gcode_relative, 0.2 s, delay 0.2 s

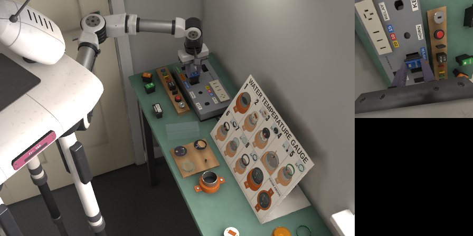R 786 -65 102, -1 0 -100, -87 49 0, 33. Base. Camera -347 -982 1514, 49 44 -76, 64 -77 -3

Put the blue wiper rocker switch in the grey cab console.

G91 G1 X1.3 Y-1.8 Z-3.2 A0.0 B0.0 C0.0 S22.6
